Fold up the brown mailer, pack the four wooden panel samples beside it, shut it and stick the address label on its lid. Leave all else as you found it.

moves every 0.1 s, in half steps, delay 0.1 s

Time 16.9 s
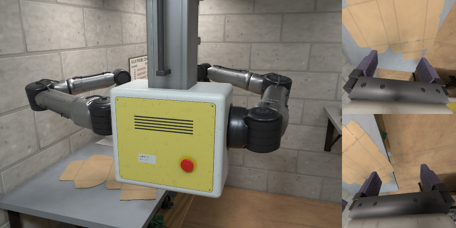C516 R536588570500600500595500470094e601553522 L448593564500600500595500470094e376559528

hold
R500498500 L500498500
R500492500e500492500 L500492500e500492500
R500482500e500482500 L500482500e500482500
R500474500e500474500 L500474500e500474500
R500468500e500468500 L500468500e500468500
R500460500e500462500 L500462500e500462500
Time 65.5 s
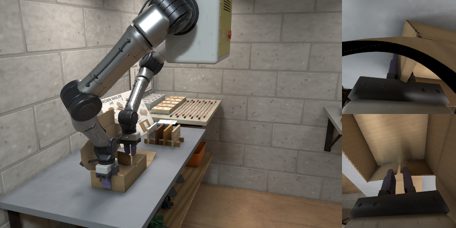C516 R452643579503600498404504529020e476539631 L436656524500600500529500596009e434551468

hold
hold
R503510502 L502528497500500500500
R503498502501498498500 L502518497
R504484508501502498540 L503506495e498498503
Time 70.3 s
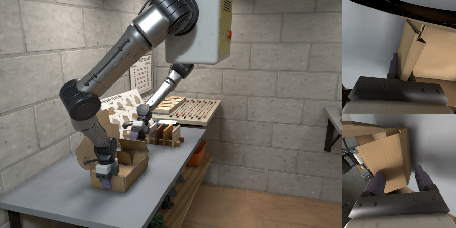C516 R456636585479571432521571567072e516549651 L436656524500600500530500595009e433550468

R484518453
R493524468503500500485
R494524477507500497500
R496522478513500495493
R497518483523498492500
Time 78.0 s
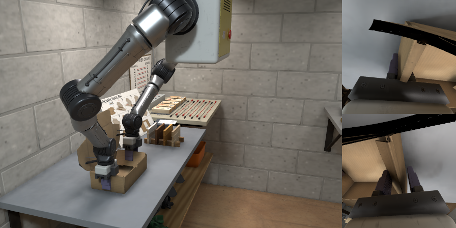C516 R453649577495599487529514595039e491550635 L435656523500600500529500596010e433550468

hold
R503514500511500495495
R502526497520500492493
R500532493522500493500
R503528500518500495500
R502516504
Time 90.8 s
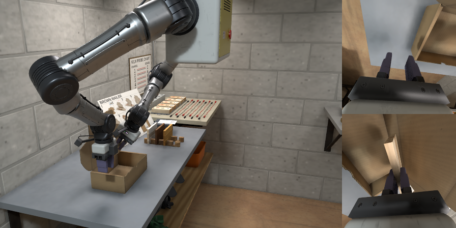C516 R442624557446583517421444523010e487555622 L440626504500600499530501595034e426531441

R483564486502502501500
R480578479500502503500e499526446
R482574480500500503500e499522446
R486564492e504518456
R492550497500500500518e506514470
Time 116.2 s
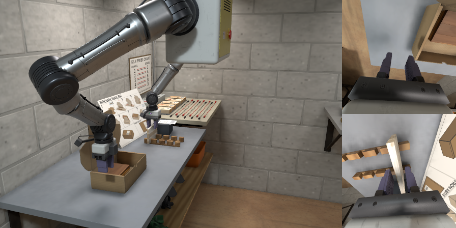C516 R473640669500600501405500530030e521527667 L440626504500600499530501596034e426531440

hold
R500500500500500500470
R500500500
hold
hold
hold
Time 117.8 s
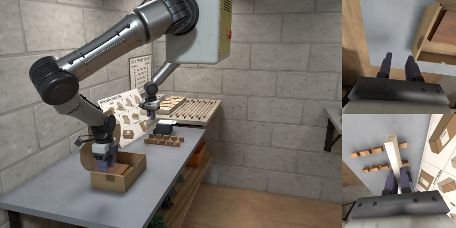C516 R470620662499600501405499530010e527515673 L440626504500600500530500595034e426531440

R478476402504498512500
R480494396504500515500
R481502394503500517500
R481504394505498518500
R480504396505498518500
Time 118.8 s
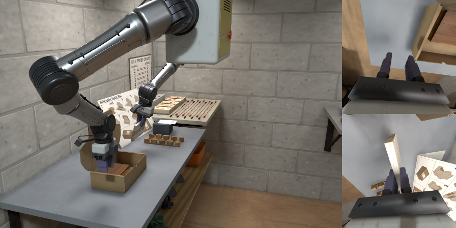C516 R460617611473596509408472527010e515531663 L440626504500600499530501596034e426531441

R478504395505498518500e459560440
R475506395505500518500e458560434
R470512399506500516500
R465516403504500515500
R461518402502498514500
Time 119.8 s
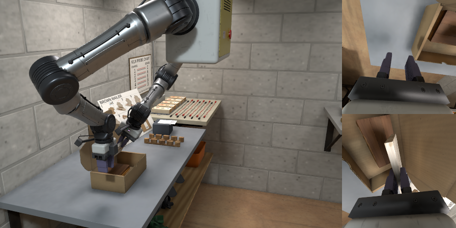C516 R442624557447583516420444522010e493559622 L440626504500600499530501596034e426530441

hold
hold
R481530485499498502500
R465560473500498503500
R472566478
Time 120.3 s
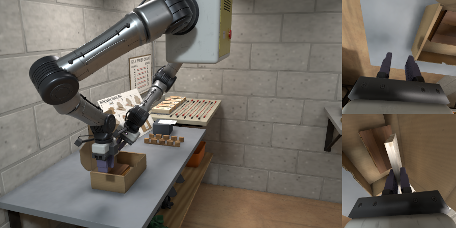C516 R440628555446582516421443522010e492561617 L440626504500600500530500595034e426531441

R487548494502500501518
R498528503
hold
hold
hold
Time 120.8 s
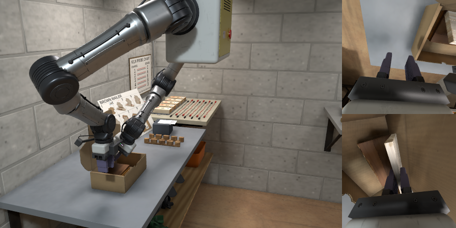C516 R437636553444581517421442522014e492563612 L440626504500600499530500595034e426531441

hold
R500500500498500499514 L497498500500502500497
R506508499497500491500 L492488501503516502500
R508520499494500481519 L484478501505530503500
R507528497493500475500e487496494 L480470501505536503500
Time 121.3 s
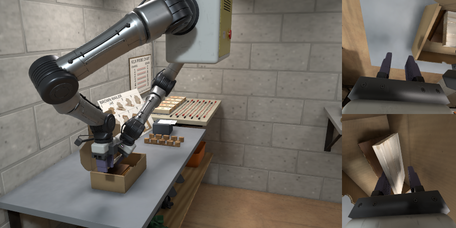C516 R438638553449584516419446522046e492563612 L439624504499600501537499593034e425528440

R504532498493500475515e485494490 L480470501506538502500
R502534501494500477500 L479470502508538503500
R502532501495500479500 L480470501507538505500
R506526499496500488500 L481470503505538503500e484462499
R511518498 L481470503506538502500
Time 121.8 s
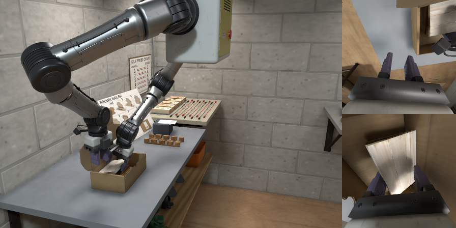C516 R439647553467594511410465525066e490562609 L433616505497600507566496575031e421519438

R517510497498500496500 L481470503508538503500e496474485
R522500496499500492465 L482472502507538505500e502482480
R529462503498500489500 L482474502505538503500
R527424517496500488500 L478474507506538502500e497478491
R528416547491500489500 L476478510508538503500e500484490
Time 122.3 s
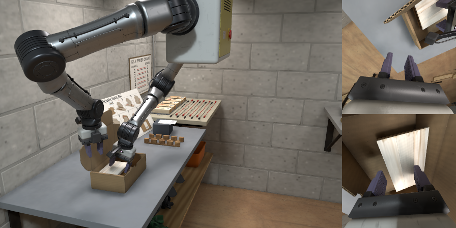C516 R444643552473596508408471526061e491561615 L428609505498599513588495548031e420512435

R531428568488498489500 L478482511507538505500e496482495
R528438583487498491500 L478484514505538503500e490478508
R519440589486498492500 L474486516505540503500e493486507
R513438590486500492500 L472490519508540503500e497496505
R512438588487500491500 L476494520508538503500
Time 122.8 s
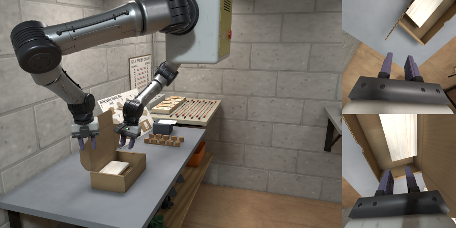C516 R450625571480598497405482527030e498549641 L422605509501598519599496514031e419509435

R508438586487498491500 L474496523505538503500
R503438587486498492500 L471496524505538503500
R486440580484498491500 L473498525508538503500
R465444568482498490500 L475496522508536503500e498504510
R431458540484498491500 L484496513503522502500e503510500
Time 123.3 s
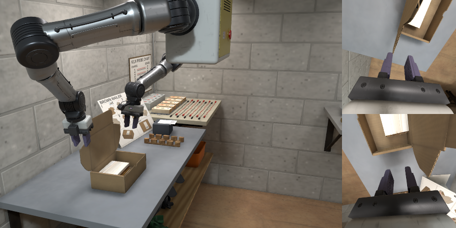C516 R451611591487598486404492528030e505536657 L416604514506597524598499483031e416506441

R413474517487500491500
R437488500492500494500
R476496500497500498500 L498500499500500500500
hold
hold
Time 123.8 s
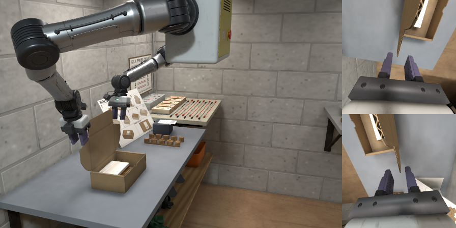C516 R437604597493597476404500527030e498530657 L414603516507597525596500473031e416508441

hold
R501500498
hold
hold
R496528495 L504532508
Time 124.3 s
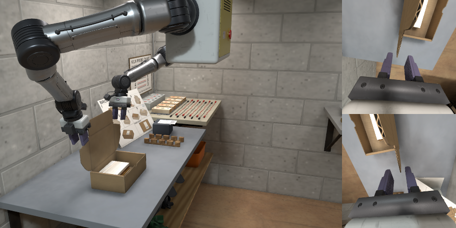C516 R437604597493597476404500527030e499531657 L414603516507597525596500473031e416508441

R495554489e488522479 L507560515
R498554486 L510558514
R499534492500500500470 L503534509500500500469
R498516496 L498516503
hold
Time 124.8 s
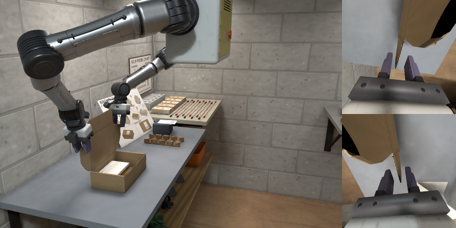C516 R436614594493597476404500527030e496535652 L415614519507597525596499473031e416515446

R500500500 L500500500
hold
hold
R500500500
hold
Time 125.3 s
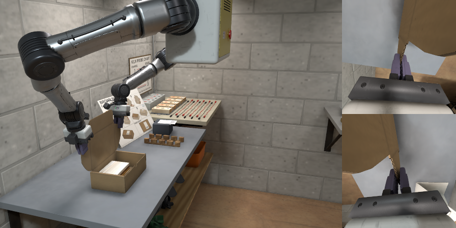C516 R436614594493597476404500527003e496535652 L415614519507597525596500473002e417515446

hold
hold
R500500500500502500500 L503500500500498500500
R506500499500514500500 L506500499500484500500
R511500495499532502500 L513500499500468500500
R518500491499550502500 L521500498500452500500
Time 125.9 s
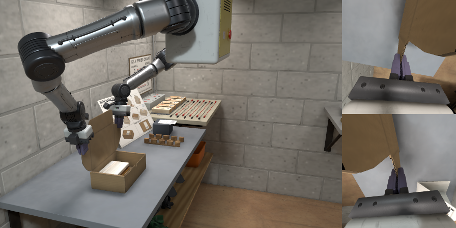C516 R437614594491597477407500538002e498536653 L416614519504597525599500484002e418517444

R522500486500560500500 L527500499500440500500
R523500482500568500500 L528500502500432500500
R522500479500572500500 L527500507500428500500
R519500477500572500500 L526500511500426500500e526546494
R516502474500572500500 L527500514500428500500e524546504
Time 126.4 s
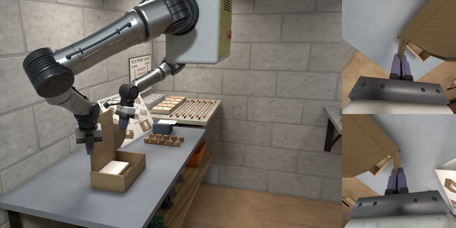C516 R442614589479597487445499584002e506544651 L423614519488597523590501543002e425528438

R511502474500572500500 L525500517498428499500e522546510
R509502472502572501500 L522502520501428498500e522548518
R506502470500572503500 L521502522502428501500
R505504469501572506500 L520502524500428503500
R506506470500568510500e511544449 L520504524504430505500
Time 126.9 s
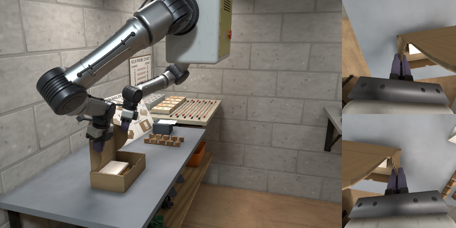C516 R444614583474596501501499600002e510553644 L428614524476596513551501586002e430538442

R507508473501564516500e516542453 L521508522506436512500
R516514477503548527500 L528514512511454522500
R527522482507528539500 L535522502513472534500
R539532486512512550500 L542532493515488545500e549544500
R544542489516504557500 L544540489517496553500e555546502
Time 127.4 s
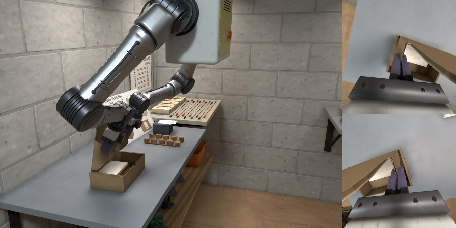C516 R449619576451585519543504590002e520565632 L436619527448585510511495599002e442554447

R543548491519500560500 L542548485516500557500e560550505
R537552492519500560500 L538550487516500557522e563552515
R531554495516500557500 L531552490516500555500e561548525
R524550497515500552500 L525548493515500549500e556542532
R517540497511500540500 L516538494510500538500
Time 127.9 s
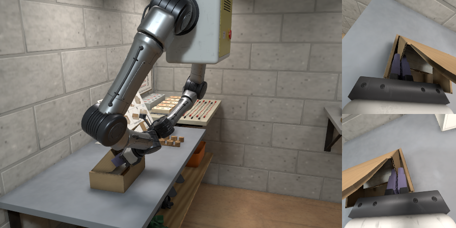C516 R458631574416547528538512592002e534572623 L444631525414547520515487598003e457566452

R508528499508500527500 L511526495507500525500
R502514497 L504514501504500512500
R501504498502500504500
hold
hold
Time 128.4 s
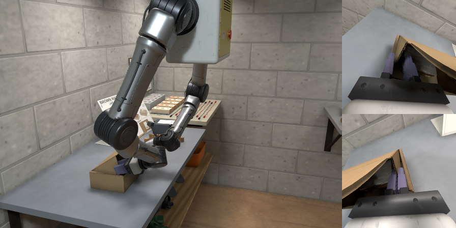C516 R459635574412536530536513592002e535574619 L446635524409535521517486598024e462569455

R498500499
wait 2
L525490493
L545482480498502499500
L531486441485514490500e482474441
L490492405470526479500e448442407
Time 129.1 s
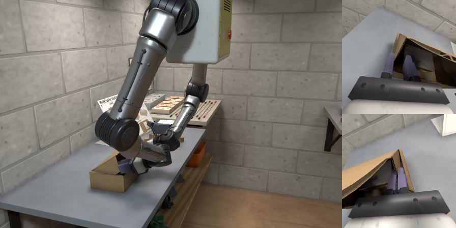C516 R460635574411536530536513592002e535574619 L452632520411539523520489597024e461568449

R497500498499500502500 L453496399461534473500e428420404
L443498424456536469476e426416424
L443500460454538468500e425420457
L440500485454538468500e425426485
L434500503455538466500e423428510
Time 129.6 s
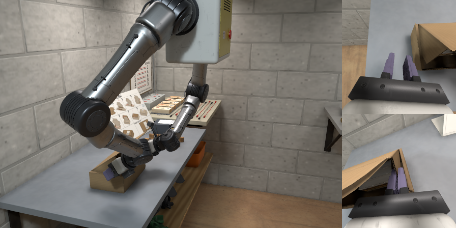C516 R459635573411536530536513592002e535573619 L439632503434570527551516584019e443548433

L432500511455538466500e419430532
L430502517454540468500e420432552
L432504524454540468500e433446558
L428508540460544470500e440454575
L422512556468548473500e452468586
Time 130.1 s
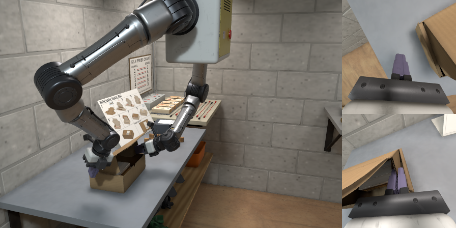C516 R459635573411536530536513592002e535574619 L421633508465593513583524551000e424532446

L425516577476554478500e467484596
L439520594480558479500e476494615
L472520607482560480500e490508620
L502520613482560480500e509528613
L539522612482558480500e524536612
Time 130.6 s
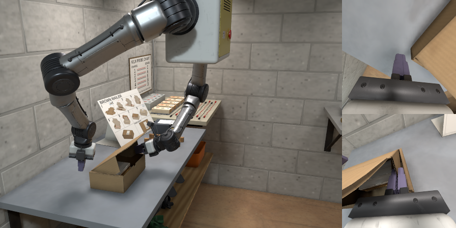C516 R459635574411536530536513592002e535573619 L408637530486599507599514505000e419531469

L554520604484554481500e530530611
L551520563491536489500
R502500501499500502522 L536522518
L518516491
L508506496500500500500
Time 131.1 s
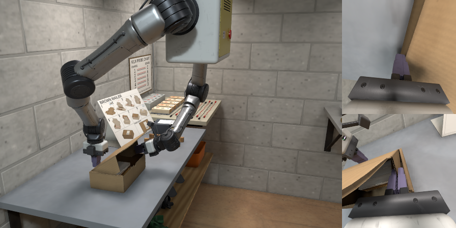C516 R459635574411536529536513592002e535573619 L419643547497600501596503473000e425538489

hold
hold
R500500497 L501500498
R504498498
R526490491
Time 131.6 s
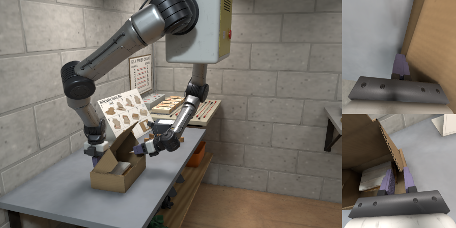C516 R459635574411535529536514592024e535573619 L420643546498600501596502473000e425538489

R551482482504498498500e525498510
R571478469519482487500e527492521
R573476461535466474500e524486532
R566470458543456466500e516484533
R549462454546454466476e502486528
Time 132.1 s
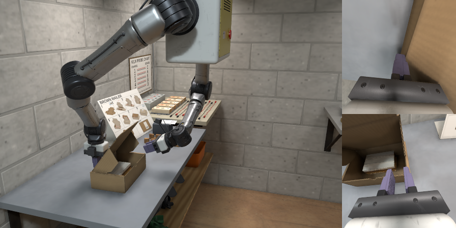C516 R476629565413544520517489598024e541571625 L420643546498600501596503473000e425538489

R525450447546454466500e482492519
R507442441546454466500e464496506
R493436439546456466500e449502496
R488432440546456466500e438504484
R480434442546454466500e426506473
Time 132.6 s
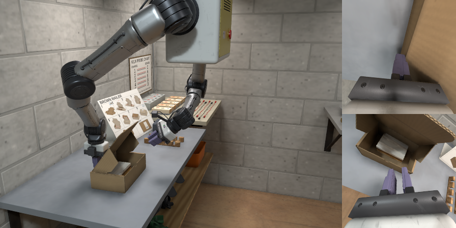C516 R478614551424565508469453583008e532570626 L420643546498600501596502473000e425538489

R470438445546454466500e413504461
R455446449546454466500e399502452
R443454453544454465500e390494445
R433460456547454464500e383484440
R431464462543458466500e390474441
